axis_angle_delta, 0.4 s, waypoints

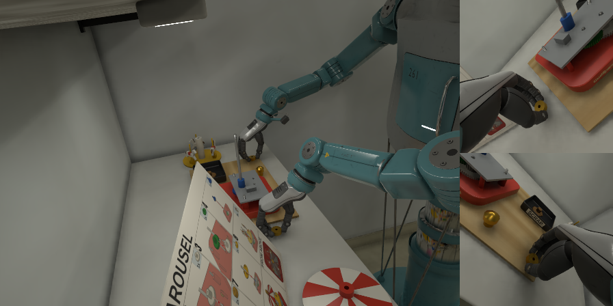R 516 -321 824, 0 0 -100, 99 12 0, 18, tips 16 30 124, 23 64 125, 6 64 125. L 518 74 816, 0 0 -100, -100 -3 0, 18, tips 15 -30 124, 24 -63 125, 6 -63 125. Base. Camera 624 678 1338, -3 -90 -44, -99 9 -13

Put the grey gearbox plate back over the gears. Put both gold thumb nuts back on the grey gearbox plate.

right position: 0.1 1.0 3.0; gripper: 0.3; thumb: 0.0 0.7 -0.1; index: 0.0 -0.3 0.0; middle: 0.0 -0.6 -0.2
left position: 0.9 -1.1 4.0; rotation: -0.27 0.33 -0.90 0.3; gripper: 0.3; thumb: 0.1 -1.1 -0.3; index: -0.1 0.7 -0.2; middle: 0.0 0.6 -0.2
base: 0.0 0.0 0.0
